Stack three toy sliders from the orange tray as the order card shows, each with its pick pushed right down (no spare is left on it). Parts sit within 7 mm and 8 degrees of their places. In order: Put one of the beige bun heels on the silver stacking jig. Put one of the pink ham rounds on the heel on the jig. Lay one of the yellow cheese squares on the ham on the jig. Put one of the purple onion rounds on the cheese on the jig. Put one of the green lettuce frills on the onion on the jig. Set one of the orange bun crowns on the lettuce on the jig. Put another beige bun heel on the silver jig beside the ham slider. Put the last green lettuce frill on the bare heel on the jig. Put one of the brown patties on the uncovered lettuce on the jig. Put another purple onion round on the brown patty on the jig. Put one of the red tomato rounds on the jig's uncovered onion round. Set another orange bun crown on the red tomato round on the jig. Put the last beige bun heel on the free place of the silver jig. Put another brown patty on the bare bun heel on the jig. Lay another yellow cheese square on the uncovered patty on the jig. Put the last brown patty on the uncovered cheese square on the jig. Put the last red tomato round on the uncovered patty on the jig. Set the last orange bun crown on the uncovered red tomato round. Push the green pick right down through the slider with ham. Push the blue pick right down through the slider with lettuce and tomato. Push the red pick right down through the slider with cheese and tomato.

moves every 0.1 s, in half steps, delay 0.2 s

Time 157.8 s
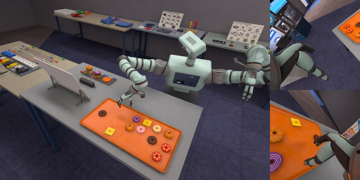C538 R491674430499600501403500477061t513502605i518577606m503576605e480628505 L641614400500600500528500596081t513510603i518411604m503410605e708611438

R556500411497466501500e531504426
R557500411498466499500e534508430
R556500411498468499500
R556500411496468500500
R556502411496466498500
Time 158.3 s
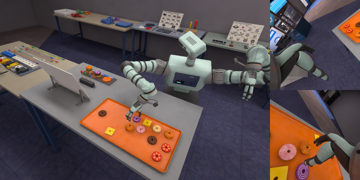C538 R506675404499600501415500448061t513502605i518577606m503576605e488629484 L641614400500600500528500596081t513510603i518411604m503410605e708611438

R556502411498466499500
R556502411497466501500
R556502411496466500500e565510439
R556502411496468498500e573514442
R553502412496474498500
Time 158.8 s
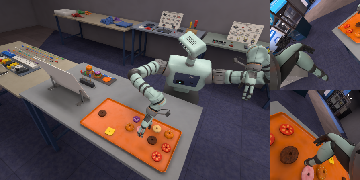C538 R522677379499600501435500424061t513502605i518577606m503576605e502634466 L641614400500600500528500596081t513510603i518411604m503410605e708611438

R552508414496482500500
R542516433497490501500
R528522455
R511516479496500500500
R500508496
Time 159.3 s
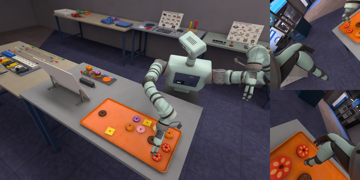C538 R536680357500600501450501413061t513502605i518577606m503576605e526638451 L641614400500600500528500596081t513510603i518411604m503410605e708611438

hold
hold
hold
hold
hold
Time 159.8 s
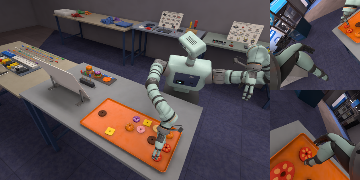C538 R537683355500600500450500414061t513502605i518577606m503576605e532640449 L641614400500600500528500596081t513510603i518411604m503410605e708611438

R498498506
R496498509
R496496509
R497496507
hold
hold
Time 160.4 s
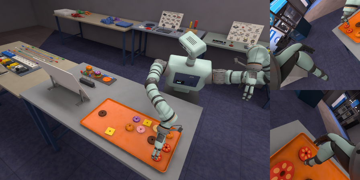C538 R536683355500600500450499414061t513502605i518577606m503576605e531640449 L641614400500600500528500596081t513510603i518411604m503410605e708611438

R500512504
R502526505
R500534504
R500534504t500502500i500499500m500497500
R500526504t500505500i500493500m500495500
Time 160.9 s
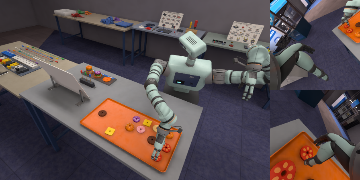C538 R537686355500600500450499414061t513502605i518577606m503576605e530642449 L641614400500600500528500596081t513510603i518411604m503410605e708611438

R498516506i500491500
R498506506t500504500i500497500m500495500
Rt500504500i500496500m500495500
R500498504t500501500i500499500m500499500
Rt500503500i500497500
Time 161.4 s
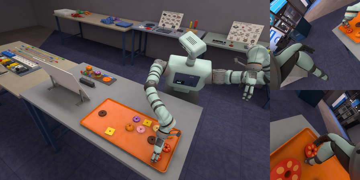C538 R537693355500600500450499414052t513506605i518570606m503572605e530645449 L641614400500600500528500596081t513510603i518411604m503410605e708611438

R500494504
R500478504t500505500m500499500
R496458509t500504500i500497500
R482442527500504500500
R468436549500508500500
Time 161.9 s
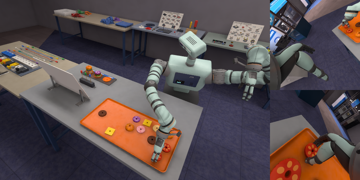C538 R537691355500600500450499414050t513507605i518570606m503570605e530644449 L641614400500600500528500596081t513510603i518411604m503410605e708611438

R452448571500518500500
R442468584500530500500e423476543
R441480588501534498500
R439486587503536499500
R439490587503536499500
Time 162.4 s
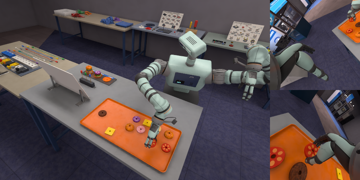C538 R527678369499600498438498421049t513507605i518569606m503570605e512635458 L641614400500600500528500596081t513510603i518411604m503410605e708611438

R441490588503536499500
R438490589502536501500
R438490589502536501500
R438490589504538500500
R440490590504538500500
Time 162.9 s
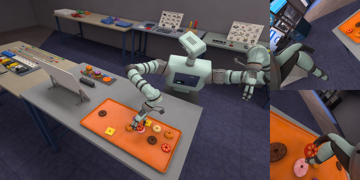C538 R510676393499600498416498446049t513507605i518569606m503570605e496628474 L641614400500600500528500596081t513510603i518411604m503410605e708611438

R441490588503536499500
R439490587503536499500
R438490589502536501500
R440490590502536501500
R441490588502536501500
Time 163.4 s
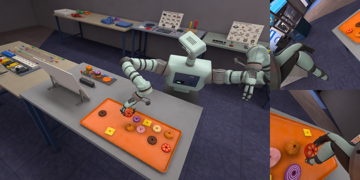C538 R494674416500600499403499478049t513507605i518569606m503570605e486624491 L641614400500600500528500596081t513510603i518411604m503410605e708611438

R439490587502536501500
R439492587503536499500t501504500
R441490588503536499500
R441490588502536501500
R441490588502538501500
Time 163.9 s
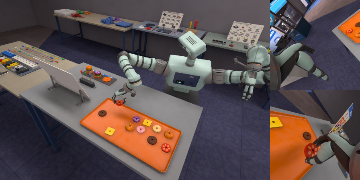C538 R477672440500600499401500511049t513507605i518569606m503570605e481622510 L641614400500600500528500596081t513510603i518411604m503410605e708611438

R440490590502538501500
R438490589502536501500
R441490588502534501500
R442490584502530501500
R454492567501518503500
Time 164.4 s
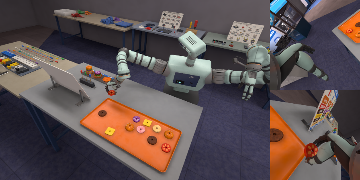C538 R458670466500600500412500547049t513507605i518569606m503570605e481623532 L641614400500600500528500596081t513510603i518411604m503410605e708611438

R468494549
R483494530500502500500
R494494515
hold
R502496501502500501500
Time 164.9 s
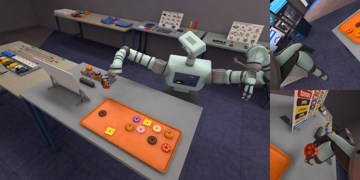C538 R449669480500600500418500557049t513507605i518569606m503570605e482624541 L641614401500600500528500596081t513510603i518411604m503410605e708611438

R502498501
hold
B500499499
B499495489
B498489472
